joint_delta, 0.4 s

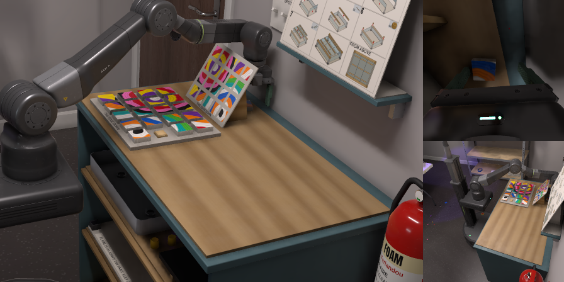R joints -13 70 27 0 83 -66, 796 107 25, 0 -1 -100, 98 -18 0, 110. Torso joints 405. Base. Camera -300 -1622 905, 44 78 -45, 89 -45 7

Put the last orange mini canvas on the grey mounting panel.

R500502498496503500450
